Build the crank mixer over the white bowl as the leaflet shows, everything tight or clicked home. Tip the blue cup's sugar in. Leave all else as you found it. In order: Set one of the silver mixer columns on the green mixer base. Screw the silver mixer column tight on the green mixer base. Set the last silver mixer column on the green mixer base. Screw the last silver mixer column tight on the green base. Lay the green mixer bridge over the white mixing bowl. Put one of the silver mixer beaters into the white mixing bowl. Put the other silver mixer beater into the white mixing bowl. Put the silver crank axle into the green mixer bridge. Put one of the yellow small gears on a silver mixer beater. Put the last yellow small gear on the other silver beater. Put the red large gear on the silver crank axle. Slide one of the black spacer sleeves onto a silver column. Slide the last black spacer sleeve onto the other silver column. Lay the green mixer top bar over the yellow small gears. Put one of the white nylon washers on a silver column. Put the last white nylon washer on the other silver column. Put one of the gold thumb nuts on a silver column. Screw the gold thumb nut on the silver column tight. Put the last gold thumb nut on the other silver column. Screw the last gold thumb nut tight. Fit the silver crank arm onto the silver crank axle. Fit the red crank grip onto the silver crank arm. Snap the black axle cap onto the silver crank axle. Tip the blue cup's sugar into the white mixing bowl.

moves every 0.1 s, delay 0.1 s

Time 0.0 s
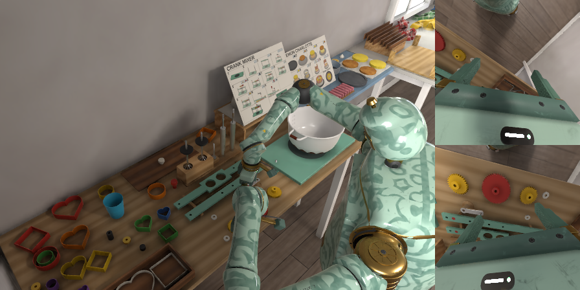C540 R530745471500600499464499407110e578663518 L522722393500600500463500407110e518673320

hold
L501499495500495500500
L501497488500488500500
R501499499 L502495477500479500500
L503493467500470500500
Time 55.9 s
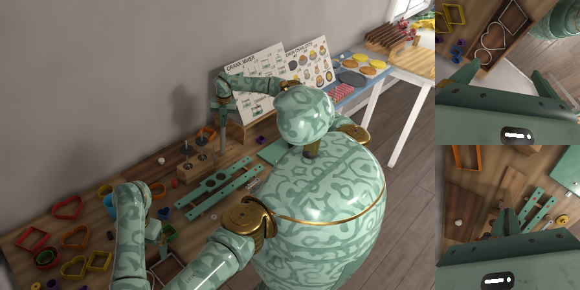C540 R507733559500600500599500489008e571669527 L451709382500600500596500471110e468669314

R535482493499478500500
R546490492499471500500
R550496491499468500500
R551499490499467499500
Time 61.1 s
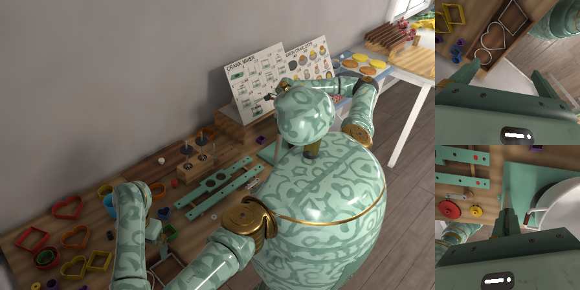C540 R569732546500600500554500584008e638666528 L451709382500600500596500471110e468669314

R500501498500553500500e499501501
R500501498499553500500
R500501498499553500500
R499501498499553500500
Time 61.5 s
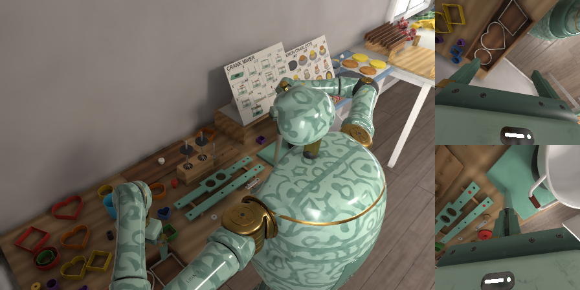C540 R569732546500600500596500529008e638667528 L451709382500600500596500471110e468669314

R499501498499552500500
R499501498499553500500
R498501498499553500500e498501501
R498501498499552500500
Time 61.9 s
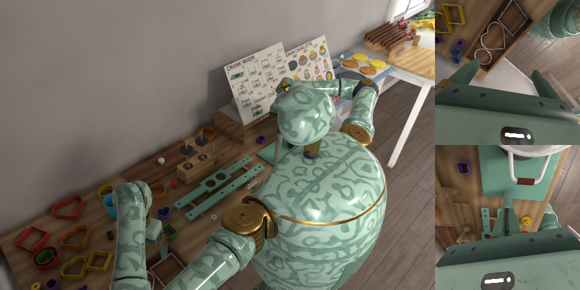C540 R570732546500600501587500451008e639669528 L451709382500600500596500471110e468669314

R498501498499553500500
R498501498499553500500
R497501498499553500500
R497501499499553500500
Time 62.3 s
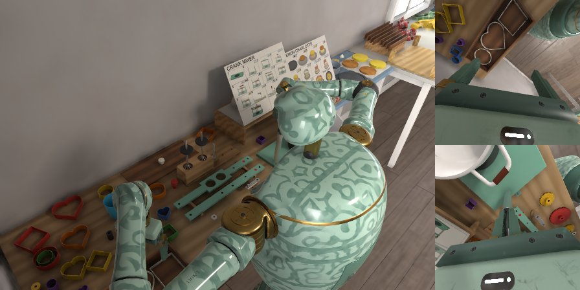C540 R570732546500600501525501403008e639670528 L451709382500600500596500471110e468669314

R497500499499549500500e498500501
R497500499499530500500
R497500499499511500500
hold
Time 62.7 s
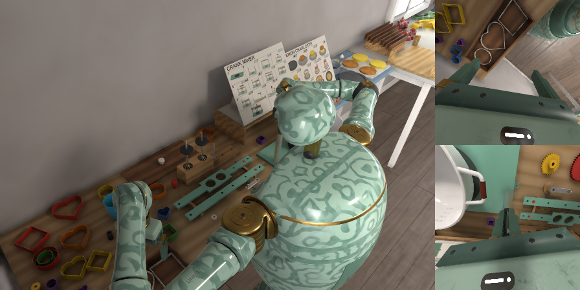C540 R570732546500600501453501411008e639670528 L451709382500600500596500471110e468669314

hold
R497501500499499500532
hold
hold
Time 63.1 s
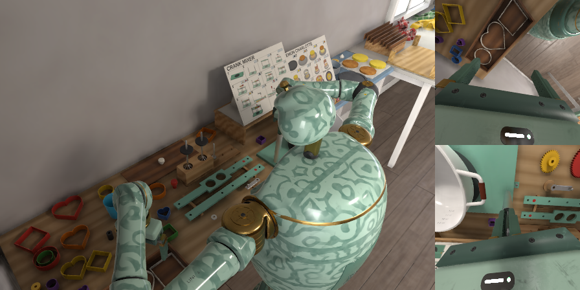C540 R570732546500600501450501413009e639670528 L451709382500600500596500471110e468669314

hold
R502500499
R501504499
R500507500500497500500
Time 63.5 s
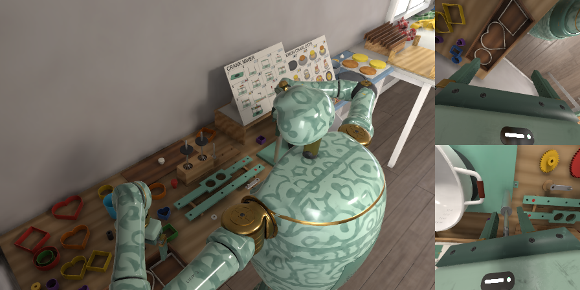C540 R569733546500600500450500413040e638670528 L451709382500600500596500471110e468669314

R500505500500479500500
R500501500500459501500
R500499500500450501500
R501499500500450500500
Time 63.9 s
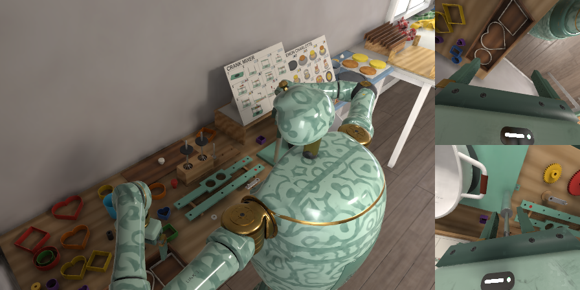C540 R569735546500600500481500402040e638671528 L451709382500600500596500471110e468669314

R501500499501450500500e500495500
R500500499501449500500
R500499500500449500500
R500499500500449500500
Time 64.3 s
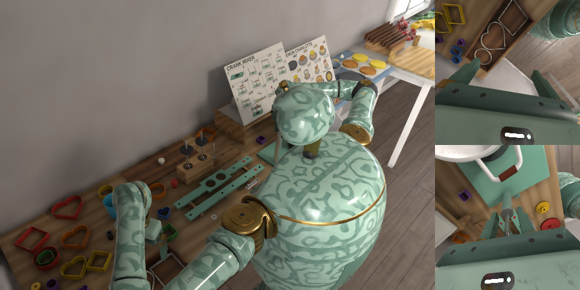C540 R569735546500600500555500417040e638669528 L451709382500600500596500471110e468669314

R500500500500449501500
R501500500500450501500
R501499500500449500500e498495501
R500499500500449500500
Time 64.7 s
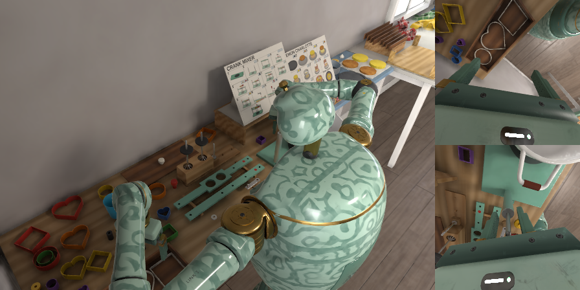C540 R569735546500600500598500480040e638669528 L451709382500600500596500471110e468669314

R500500500500450500500
R500500500500450500500
R500499500500449501500
R500499500500449501500e501495500
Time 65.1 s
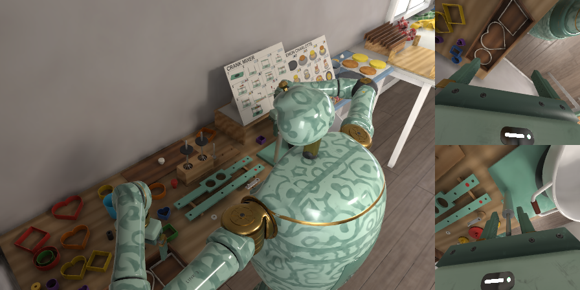C540 R569735546500600500589500546040e637667528 L451709382500600500596500471110e468669314

R501500500500449500500
R500500500500449500500
R500500500500449500500
R501499500500450501500
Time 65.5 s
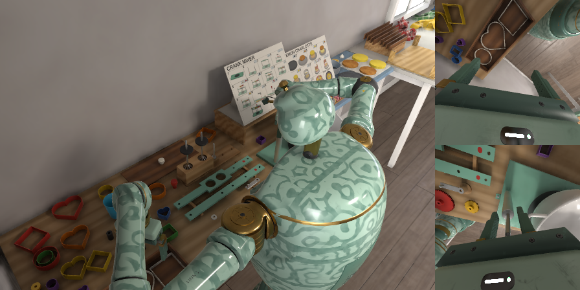C540 R569735546500600500530500595040e637666528 L451709382500600500596500471110e468669314

R501499500500450501500
R500500500500449500500e498495499
R500500499500449500500
R500499500500449500500
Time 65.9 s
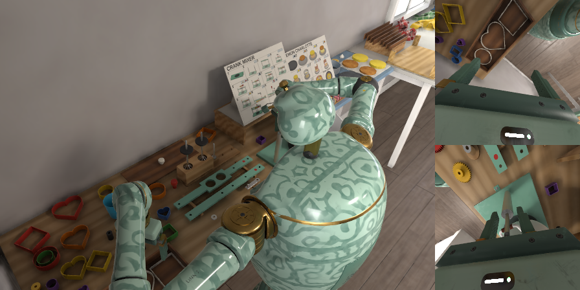C540 R569735546500600500455500589040e637665528 L451709382500600500596500471110e468669314

R501500500500449500500
R500500500500450500500
R500499500500450500500
R500499500500449500500
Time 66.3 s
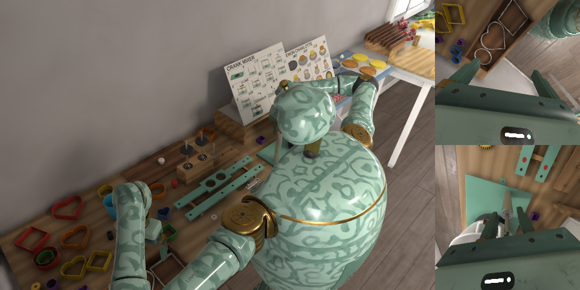C540 R569735546500600500402500522040e637664528 L451709382500600500596500471110e468669314

R500500500500449500500
R500500500500453500500
R501499500500471500500
R501499499500490500500
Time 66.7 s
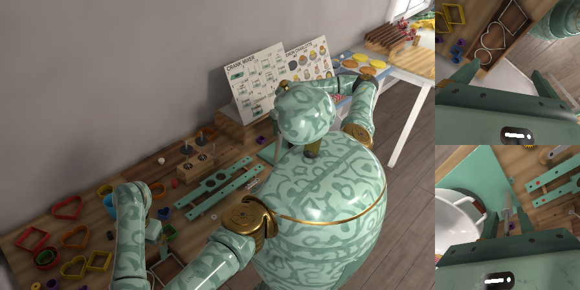C540 R569735546500600500414500448040e637663528 L451709382500600500596500471110e468669314

R500500499
R500500500500501500460
hold
hold
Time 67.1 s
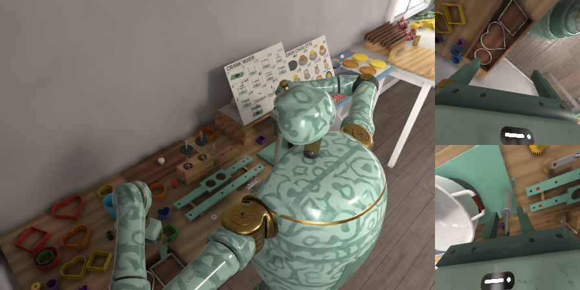C540 R569735546500600500419500441040e637663528 L451709382500600500596500471110e468669314

hold
R500500499500503500500
R500500499500521500500
R500500499500541500500
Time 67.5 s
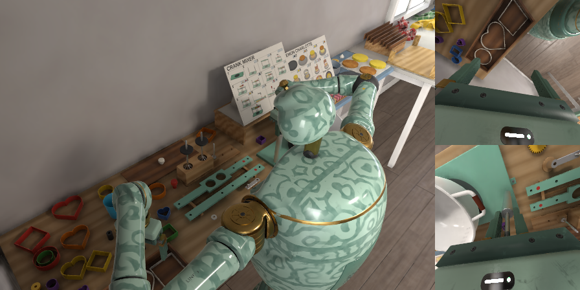C540 R569735546500600500418500443025e637663528 L451709382500600500596500471110e468669314

R500500499500550500500
R500500499499551500500
R499500499499550500500
R499500499500551500500
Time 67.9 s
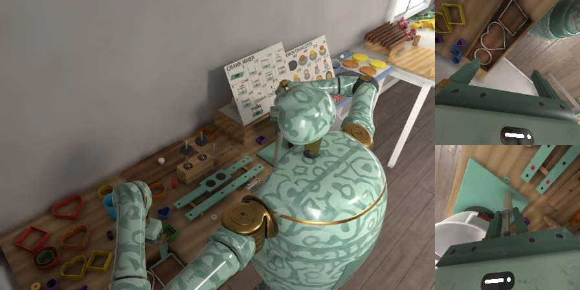C540 R569735546500600500400500499025e637665528 L451709382500600500596500471110e468669314

R499500499500551500500e500501501
R499500499500551500500
R499500499500551500500
R499500499500551500500
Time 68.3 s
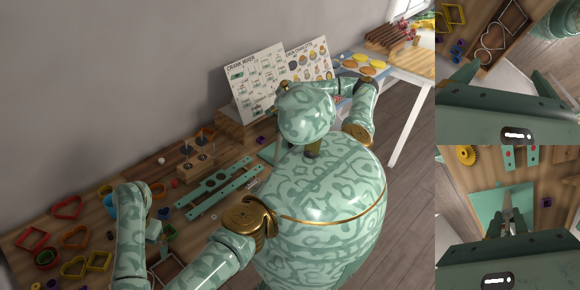C540 R569735546500600500428500569025e638666528 L451709382500600500596500471110e468669314

R498500499499551500500
R498500499499551500500
R498499499500550500500e500499501
R498499499500551500500
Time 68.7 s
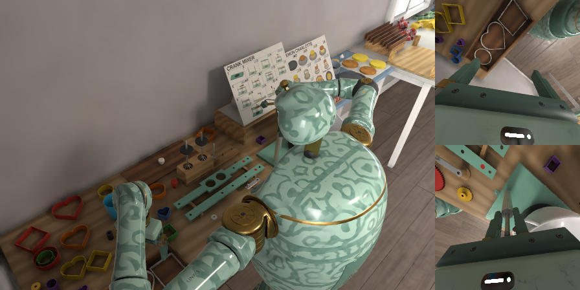C540 R570735546500600500508500600025e638668528 L451709382500600500596500471110e468669314

R498499500500551500500
R498499500500551500500
R498499500500551501500
R498499500501551500500
